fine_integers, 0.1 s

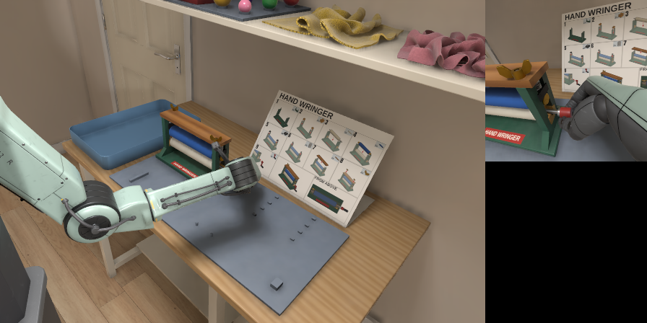R 360 -560 65, 61 29 -74, 40 -92 -4, 0, tips 21 49 145, 23 63 147, 8 54 76, -14 52 68. Base. Camera -455 -267 713, 77 -32 -56, -34 -94 6
36049,-55957,6459,-27180,-5438,-10420,0,2136,4853,14540,2288,6259,14661,838,5375,7587,-1418,5158,6781,0,0,0

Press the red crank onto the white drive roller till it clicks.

35460,-56293,6838,-27228,-5456,-10437,0,2606,7290,13458,2767,3666,13321,834,5306,7633,-1371,5108,6773,-1,0,2
